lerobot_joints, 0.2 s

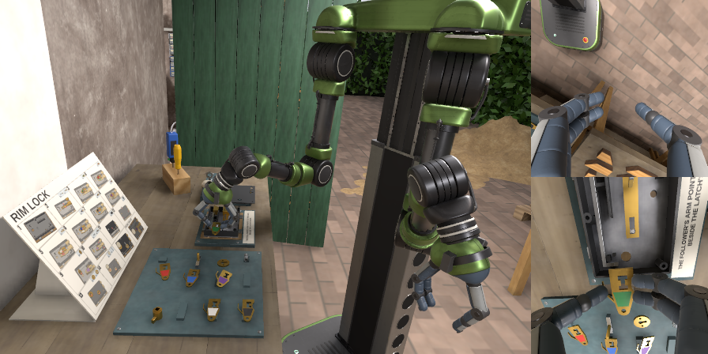R joints -12 -3 115 -26 -77 -142, 496 -182 50, 5 -2 -100, -89 46 -6, 29, tips 0 -23 129, 12 23 130, -12 23 130. L joints 36 1 137 -35 -110 -143, 324 468 183, 0 0 -100, -5 100 0, 43, tips 0 31 145, 12 -29 146, -12 -30 146. Torso joints 669. Base. Camera 859 735 616, -47 -80 -37, -87 48 6
{"right_j1.pos": -12.5, "right_j2.pos": -3.2, "right_j3.pos": 115.4, "right_j4.pos": -26.3, "right_j5.pos": -77.5, "right_j6.pos": -142.3, "right_grip.pos": 23, "right_thumb_x.pos": 0.0, "right_thumb_y.pos": -22.7, "right_thumb_z.pos": 128.7, "right_index_x.pos": 11.5, "right_index_y.pos": 23.0, "right_index_z.pos": 130.3, "right_middle_x.pos": -11.5, "right_middle_y.pos": 23.1, "right_middle_z.pos": 130.3, "left_j1.pos": 35.7, "left_j2.pos": 1.2, "left_j3.pos": 136.8, "left_j4.pos": -34.8, "left_j5.pos": -109.8, "left_j6.pos": -143.2, "left_grip.pos": 34, "left_thumb_x.pos": 0.0, "left_thumb_y.pos": 30.8, "left_thumb_z.pos": 145.4, "left_index_x.pos": 11.5, "left_index_y.pos": -29.2, "left_index_z.pos": 146.2, "left_middle_x.pos": -11.5, "left_middle_y.pos": -29.5, "left_middle_z.pos": 146.3, "t1.pos": 668.6, "forward.pos": 0.0, "left.pos": 0.0, "turn_left.pos": 0.0}

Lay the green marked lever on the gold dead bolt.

{"right_j1.pos": -4.4, "right_j2.pos": -10.9, "right_j3.pos": 122.8, "right_j4.pos": -22.1, "right_j5.pos": -74.0, "right_j6.pos": -149.2, "right_grip.pos": 11, "right_thumb_x.pos": 0.0, "right_thumb_y.pos": -18.0, "right_thumb_z.pos": 126.8, "right_index_x.pos": 11.5, "right_index_y.pos": 19.0, "right_index_z.pos": 129.0, "right_middle_x.pos": -11.5, "right_middle_y.pos": 19.4, "right_middle_z.pos": 129.1, "left_j1.pos": 35.7, "left_j2.pos": 1.2, "left_j3.pos": 136.8, "left_j4.pos": -34.9, "left_j5.pos": -109.7, "left_j6.pos": -143.2, "left_grip.pos": 34, "left_thumb_x.pos": 0.0, "left_thumb_y.pos": 30.6, "left_thumb_z.pos": 145.5, "left_index_x.pos": 11.5, "left_index_y.pos": -29.4, "left_index_z.pos": 146.2, "left_middle_x.pos": -11.5, "left_middle_y.pos": -28.9, "left_middle_z.pos": 146.2, "t1.pos": 668.6, "forward.pos": -0.1, "left.pos": 0.1, "turn_left.pos": 0.0}
